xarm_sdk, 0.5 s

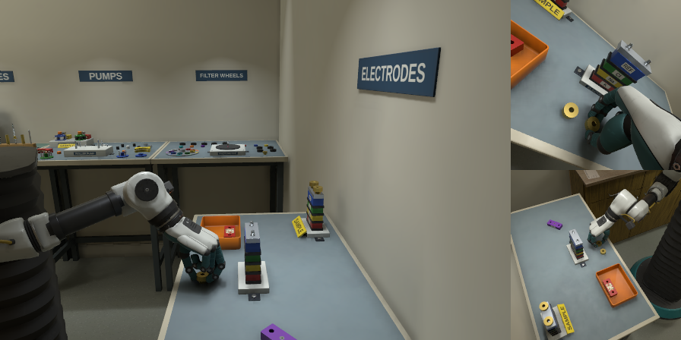R 432 -348 18, 1 0 -100, 86 -51 0, 18, tips 15 29 124, 24 63 125, 7 62 125, -10 40 64, -21 39 57. Base. Camera 196 -998 432, 48 84 -26, 87 -49 0
arm.set_servo_cartesian([431.7, -348.0, 18.0, 179.8, -0.3, 59.5])
arm.set_gripper_position(163)
arm.move_thumb(15.0, 28.9, 123.8)
arm.move_index(24.2, 62.6, 125.4)
arm.move_middle(6.5, 62.0, 125.1)
arm.move_ring(-10.0, 40.0, 63.6)
arm.move_little(-21.1, 39.2, 57.1)
base.move(0.0, 0.0, 0.0)

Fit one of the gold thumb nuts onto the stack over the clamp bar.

arm.set_servo_cartesian([434.3, -348.5, 65.7, 180.0, 0.1, 62.0])
arm.set_gripper_position(32)
arm.move_thumb(16.0, 40.8, 120.8)
arm.move_index(22.9, 56.5, 123.5)
arm.move_middle(6.0, 56.4, 123.1)
arm.move_ring(-10.0, 40.0, 58.9)
arm.move_little(-20.8, 39.9, 53.1)
base.move(0.0, -0.1, 0.0)
